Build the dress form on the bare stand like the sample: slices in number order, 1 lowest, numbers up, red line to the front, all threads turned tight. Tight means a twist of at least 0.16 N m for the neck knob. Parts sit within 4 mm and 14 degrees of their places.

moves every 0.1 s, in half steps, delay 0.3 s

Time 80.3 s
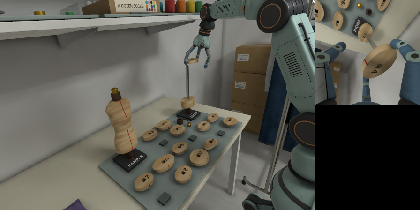C525 R551549492477595520430469565113t500439648i560529647m441529646e598503402

hold
hold
hold
hold
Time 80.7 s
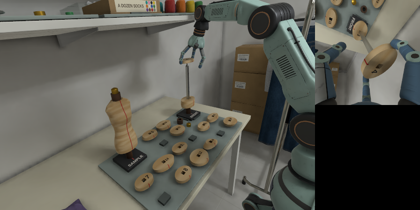C525 R548549495476595521430468564113t500439648i560529647m441529646e597505404

hold
R502510499
R502522499
R500530500
R500534500
R500536500
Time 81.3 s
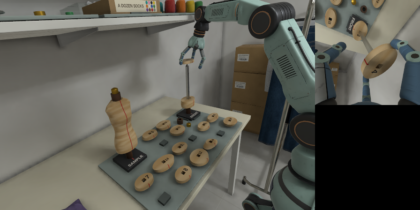C525 R548551495476595521431468564113t500439648i560529647m441529646e598504404

R500540500
R500558500
R500576500
R500588500
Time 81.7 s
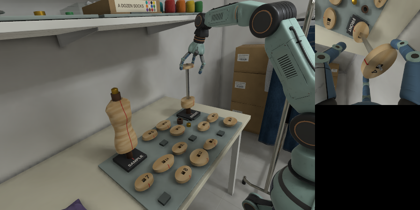C525 R548558495476595521431468564113t500439648i560529647m441529646e598504403

R500592500
R500592500
R500592500
R500592500
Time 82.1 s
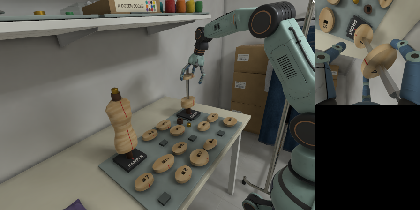C525 R548578495476595521430468564113t500439648i560529647m441528646e597505404

R500592500
R499578498
R500562500i486496501m514496501
R500542500t500496500i491499502m509499502
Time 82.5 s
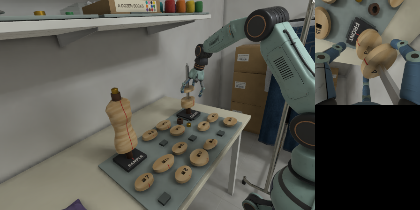C525 R548598495476595521430468564113t500439648i560529647m441528646e595508408

R500526500t500490499i500504501m499504501
R500510500t500487498i506507500m493508500
Rt500490498i507508499m493508499
Rt500494499i505506499m495507499
